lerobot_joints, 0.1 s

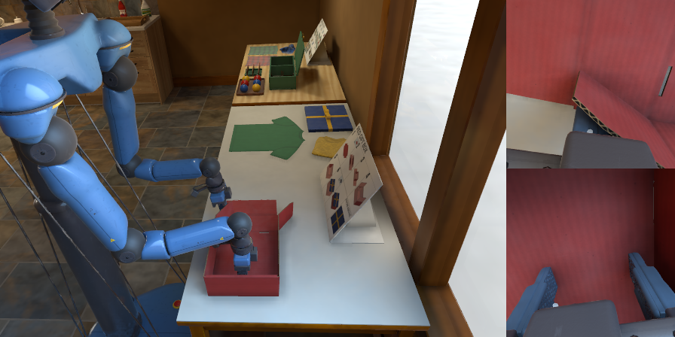R joints -16 7 88 0 -95 16, 464 -101 15, 0 0 -100, 0 -100 0, 80. L joints -7 -16 114 -1 -90 7, 366 186 32, 15 0 -99, 1 -100 0, 0. Torso joints 718. Base. Camera 593 -882 974, -8 82 -56, 100 5 -6
{"right_j1.pos": -16.4, "right_j2.pos": 7.3, "right_j3.pos": 87.6, "right_j4.pos": 0.1, "right_j5.pos": -94.8, "right_j6.pos": 16.3, "right_grip.pos": 85, "left_j1.pos": -7.1, "left_j2.pos": -15.8, "left_j3.pos": 114.1, "left_j4.pos": -1.4, "left_j5.pos": -90.0, "left_j6.pos": 7.5, "left_grip.pos": 0, "t1.pos": 718.3, "forward.pos": 0.0, "left.pos": 0.0, "turn_left.pos": 0.0}

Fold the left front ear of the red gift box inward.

{"right_j1.pos": -15.9, "right_j2.pos": 7.1, "right_j3.pos": 86.1, "right_j4.pos": 0.3, "right_j5.pos": -93.5, "right_j6.pos": 15.8, "right_grip.pos": 85, "left_j1.pos": -8.3, "left_j2.pos": -11.0, "left_j3.pos": 110.7, "left_j4.pos": -1.3, "left_j5.pos": -93.6, "left_j6.pos": 8.6, "left_grip.pos": 0, "t1.pos": 717.6, "forward.pos": 0.0, "left.pos": 0.1, "turn_left.pos": 0.0}
